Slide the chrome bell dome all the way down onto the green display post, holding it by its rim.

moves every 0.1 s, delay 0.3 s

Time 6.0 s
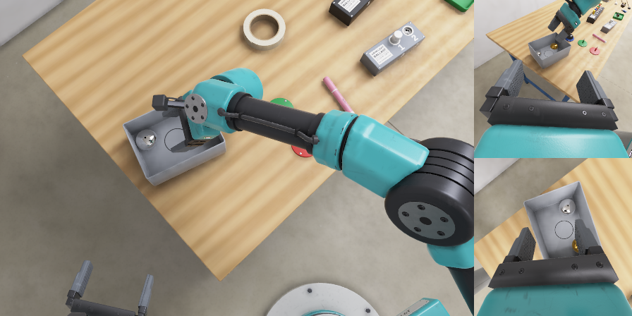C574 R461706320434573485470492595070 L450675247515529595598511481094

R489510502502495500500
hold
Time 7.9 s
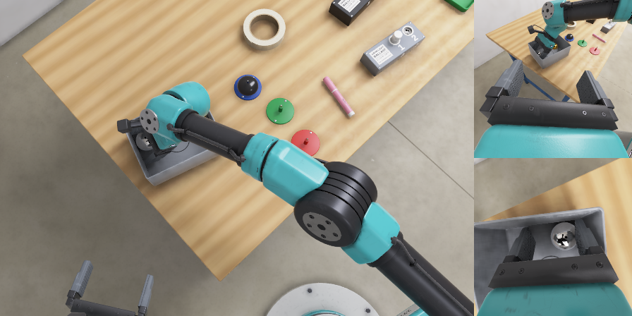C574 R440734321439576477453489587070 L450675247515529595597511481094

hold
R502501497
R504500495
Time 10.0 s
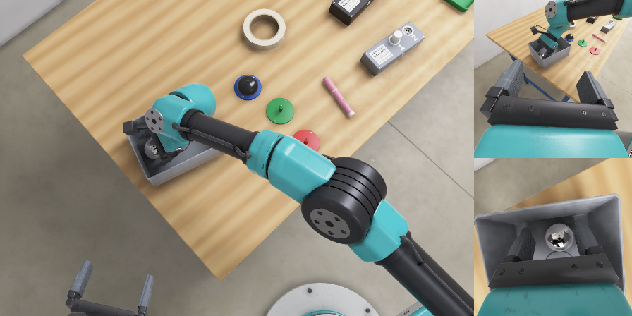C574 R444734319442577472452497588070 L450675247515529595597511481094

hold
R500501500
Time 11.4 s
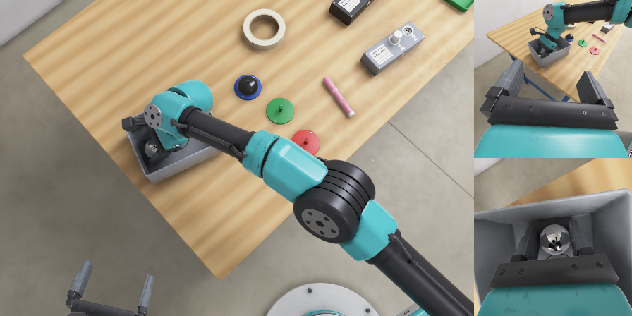C574 R443737320443576469452500588053 L450675247515529595597511481094

R503456501
R506455502500502500500
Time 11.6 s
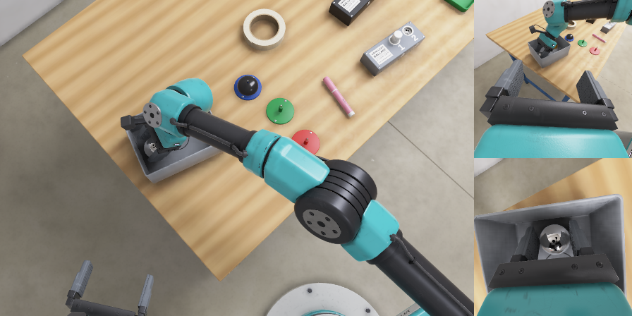C574 R443734320443576469452500588053 L450675247515529595597511481094

R517464505500504500500
R532477510500507500500
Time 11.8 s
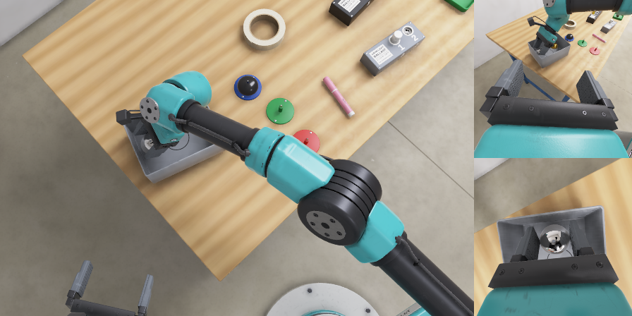C574 R443725320443576469453500588053 L450675247515529595597511481094

R544489514500510500500
R548496514500511500500
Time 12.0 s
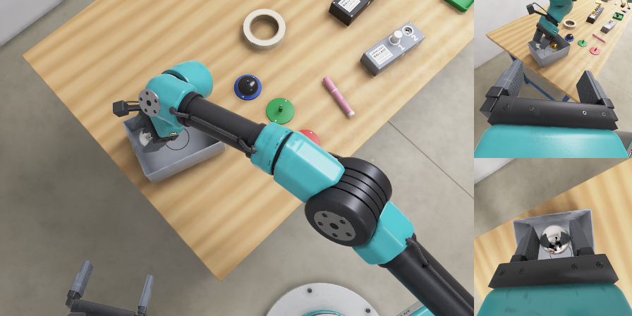C574 R445715321443576471454500589053 L450675247515529595597511481094

R549499515500512499500
R548501514500511499500
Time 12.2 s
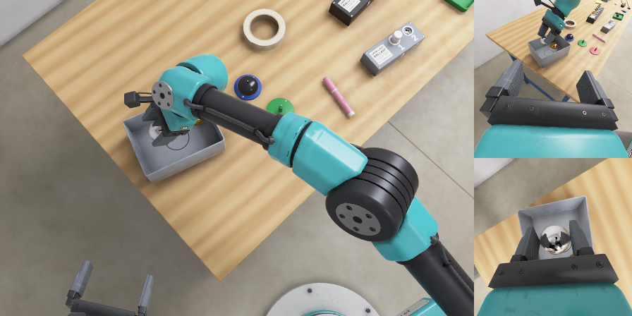C574 R454711324441576474460500592053 L450675247515529595597511481094

R549501514500511500500
R549501515500511500500
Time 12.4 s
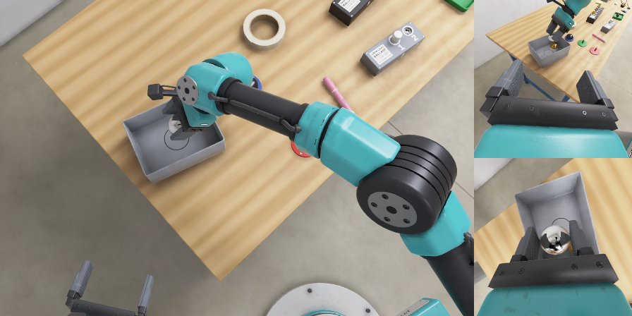C574 R467711328438576481471500596053 L450675247515529595597511481094

R549500515500511499500
R549500515500512499500
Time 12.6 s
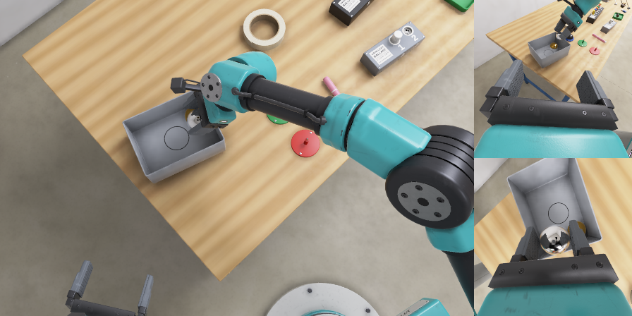C574 R475711331437576485477500597053 L450675247515529595597511481094

R549502515500512500500
R548504514500511500500
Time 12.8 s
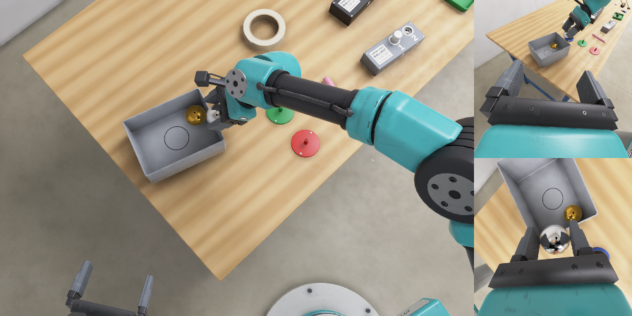C574 R486711334436576491485500599053 L450675247515529595597511481094

R546508514500510499500
R543512513500510499500
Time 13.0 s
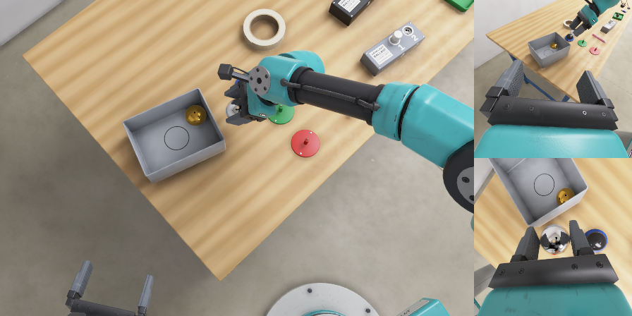C574 R497711338436576497495500600053 L450675247515529595597511481094

R539517512500509500500
R536520510500508500500
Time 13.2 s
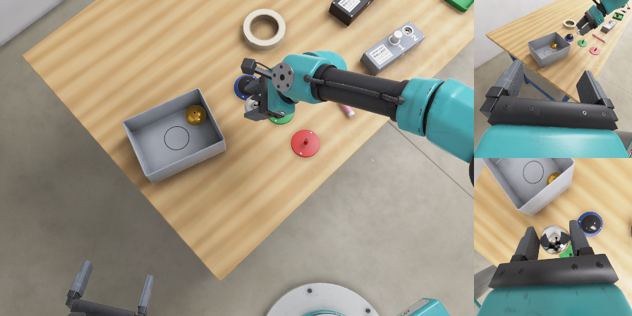C574 R507713341435576502503500600053 L450675247515529595597511481094

R529519508500507500500
R521514506500505500500
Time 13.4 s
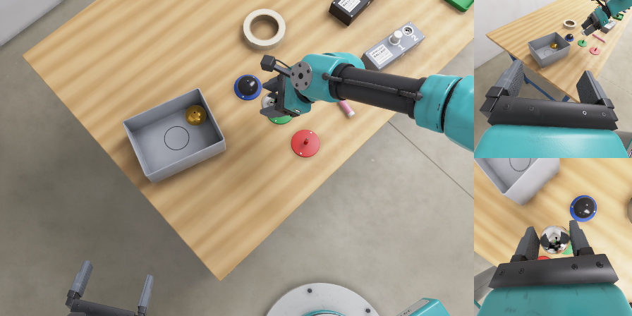C574 R519717345436576508512500599053 L450675247515529595597511481094

R513509504
R505504502500501499500
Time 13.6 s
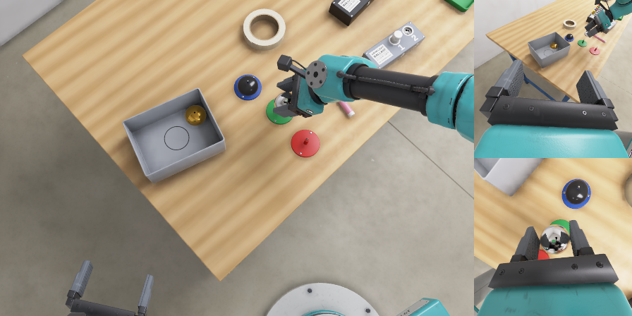C574 R525721347436576512518500598053 L450675247515529595597511481094

hold
hold
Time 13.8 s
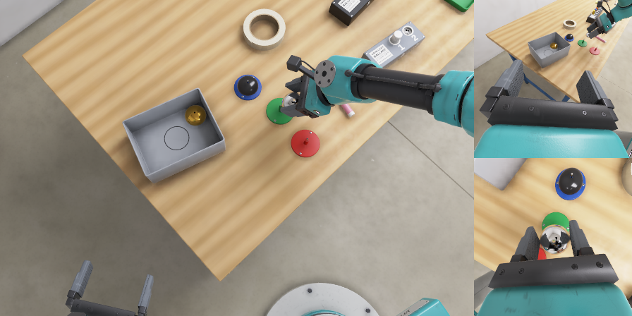C574 R528723347437576513519500598053 L450675247515529595597511481094

hold
hold
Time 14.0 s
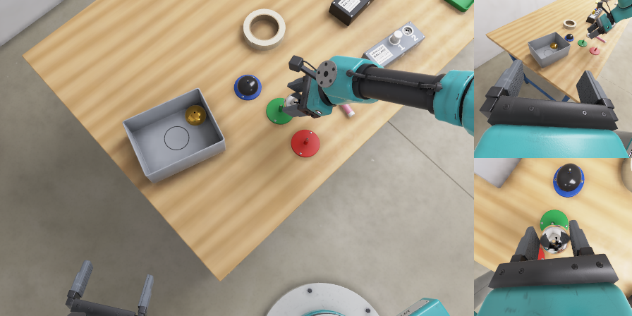C574 R529724348437577513520500598053 L450675247515529595597511481094

R492501501
R485504502
R482510502
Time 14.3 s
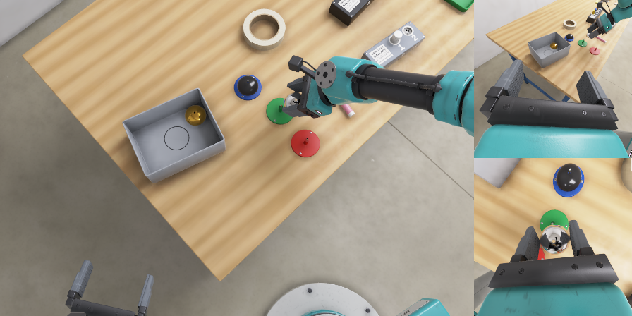C574 R529724348437577513520500598053 L450675247515529595597511481094

R484514502
R490516502
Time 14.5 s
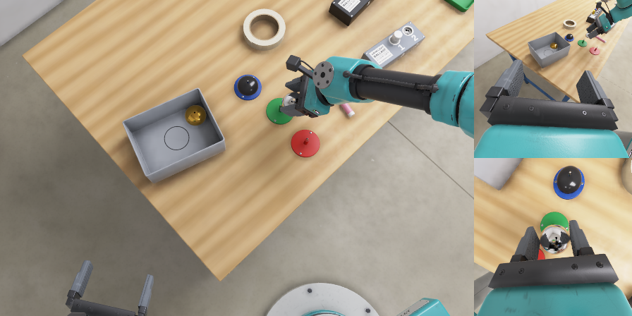C574 R526724348437577513520500598053 L450675247515529595597511481094

R497516501
R500512500
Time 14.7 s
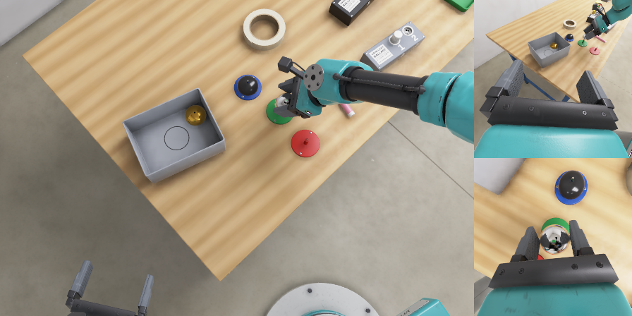C574 R522727349437577513520500598053 L450675247515529595598511481094

R500508500
R500506500
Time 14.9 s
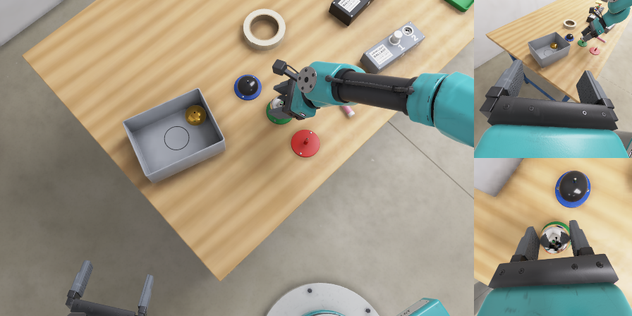C574 R521730349437577513520500598053 L450675247515529595597511481094

R500506500
R500506500
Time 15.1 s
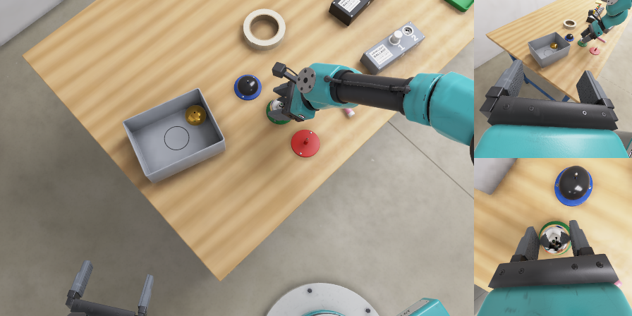C574 R521733349437577513520500598053 L450675247515529595597511481094

R500506500
R500504500
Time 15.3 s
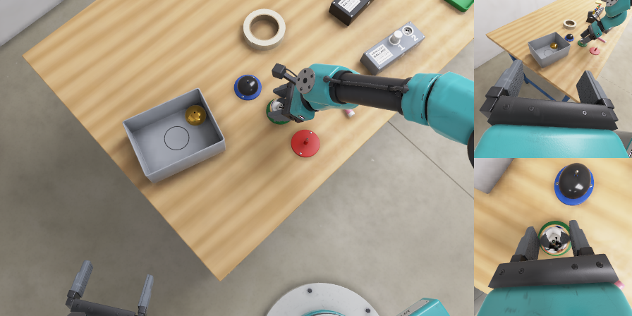C574 R521734349437577513520500598053 L450675247515529595597511481094

hold
hold
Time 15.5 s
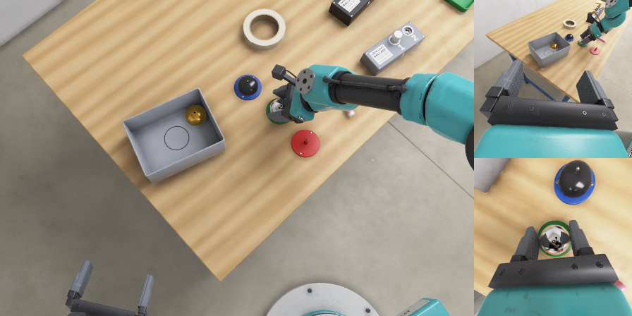C574 R521735349437577513520500598053 L450675247515529595597511481094

hold
hold
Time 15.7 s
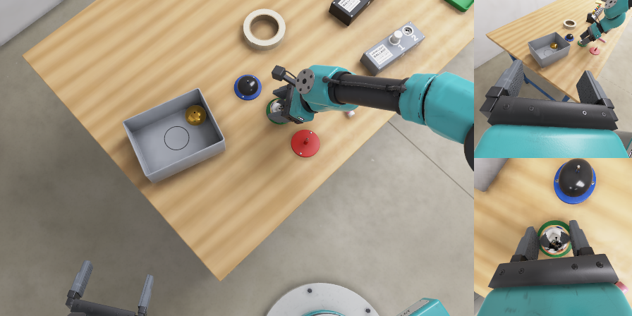C574 R521736349437577513520500598053 L450675247515529595597511481094

R500501500500500500515
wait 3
R500495500
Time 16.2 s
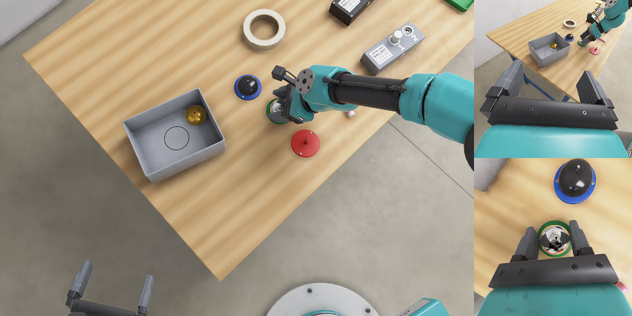C574 R521736349437577513520500598055 L450675247515529595597511481094

R500487500
R501478498
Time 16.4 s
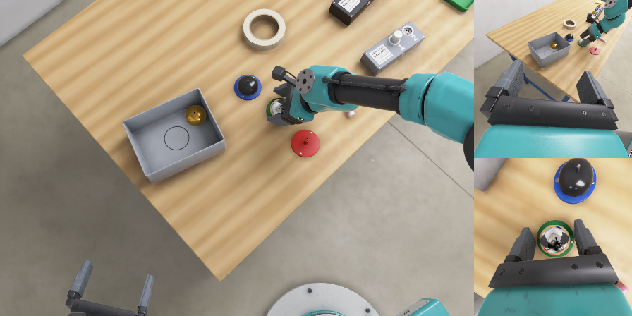C574 R521736349437577513520500598068 L450675247515529595597511481094

R503470495
R508467488
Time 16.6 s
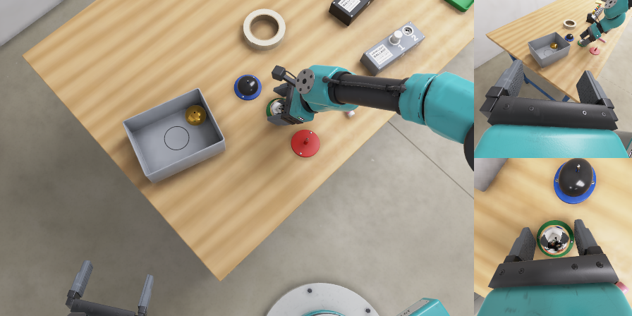C574 R521735349437577513520500598068 L450675247515529595597511481094

R514468479
R517469475
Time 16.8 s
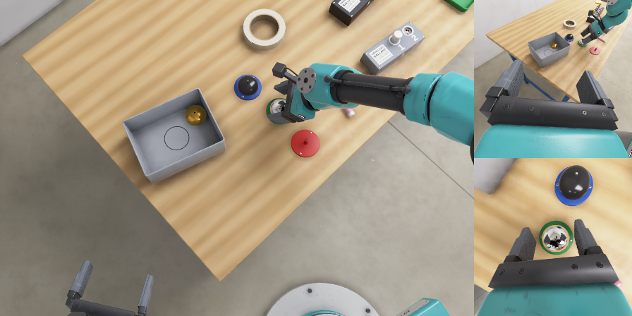C574 R521731348437577513520500598068 L450675247515529595597511481094

R517472475
R514477479
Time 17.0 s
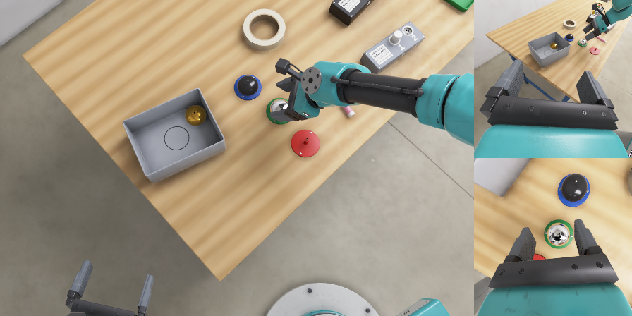C574 R523723346437577513520500598068 L450675247515529595597511481094

R510483485
R506491491
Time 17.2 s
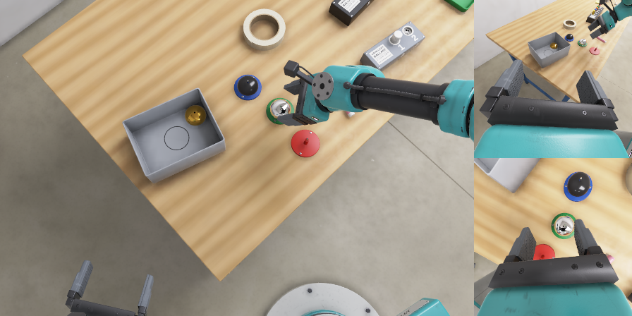C574 R527716341437577513520499598068 L450675247515529595597511481094

R502497496
hold
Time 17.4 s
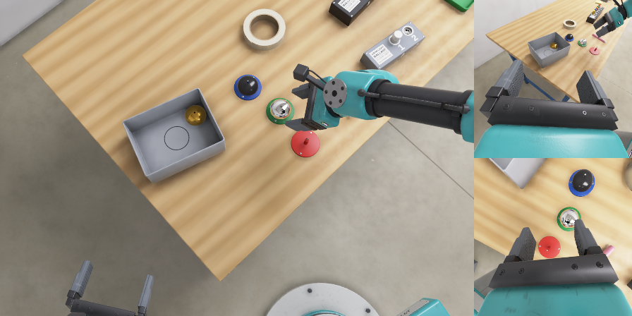C574 R530711336437577513520499598068 L450675247515529595597511481094

hold
hold
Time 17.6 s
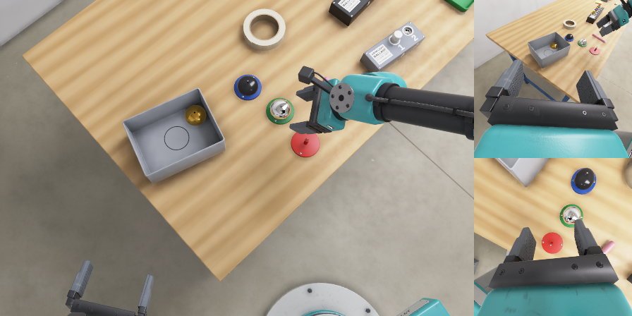C574 R532709334437577513520499598068 L450675247515529595597511481094

hold
hold
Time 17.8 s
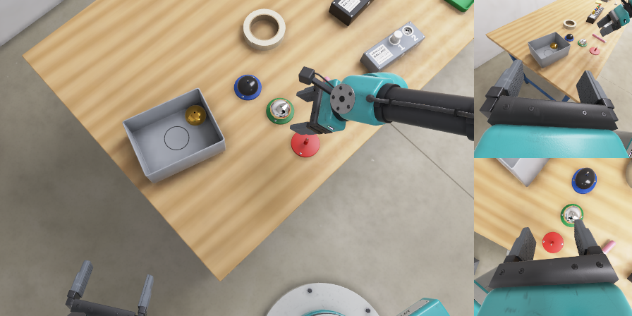C574 R531709333437577513520500598068 L450675247515529595597511481094

hold
hold
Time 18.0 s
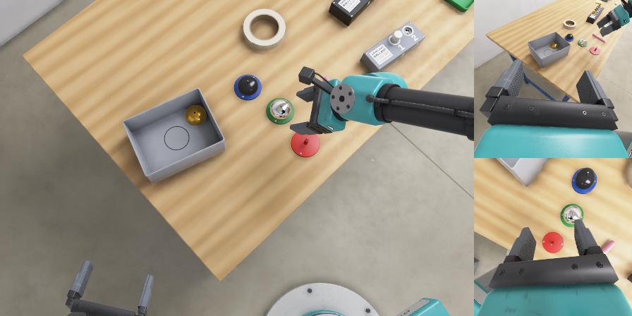C574 R531709333437577513520500598068 L450675247515529595597511481094

hold
hold
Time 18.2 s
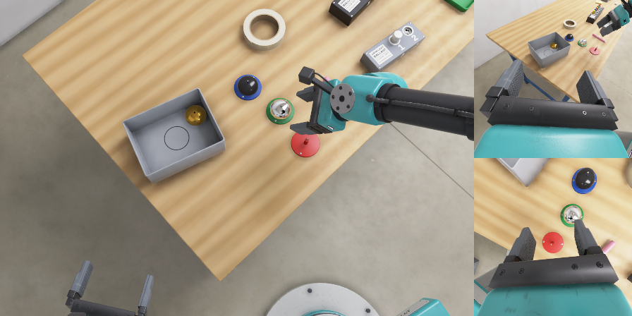C574 R531709333437577513520500598068 L450675247515529595597511481094

hold
